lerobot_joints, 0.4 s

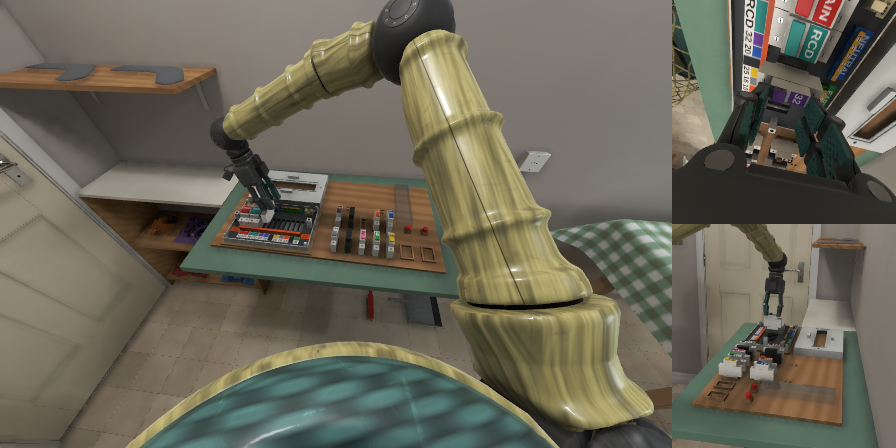R joints 122 2 50 85 -52 -77 -8, 741 83 144, -10 -27 -96, 94 -35 0, 44. Torso joints 597. Base. Head -12 46. Camera 129 -16 627, 68 -14 -72, -21 -98 0
{"j1.pos": 121.6, "j2.pos": 2.5, "j3.pos": 49.8, "j4.pos": 85.2, "j5.pos": -52.1, "j6.pos": -77.4, "j7.pos": -8.4, "grip.pos": 39, "t1.pos": 597.4, "forward.pos": 0.0, "left.pos": 0.0, "turn_left.pos": 0.0, "pan.pos": -12.0, "tilt.pos": 46.0}

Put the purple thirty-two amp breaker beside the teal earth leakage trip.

{"j1.pos": 119.9, "j2.pos": 0.8, "j3.pos": 49.1, "j4.pos": 83.7, "j5.pos": -52.4, "j6.pos": -75.8, "j7.pos": -8.2, "grip.pos": 31, "t1.pos": 597.5, "forward.pos": 0.1, "left.pos": 0.0, "turn_left.pos": 0.0, "pan.pos": -12.0, "tilt.pos": 46.0}
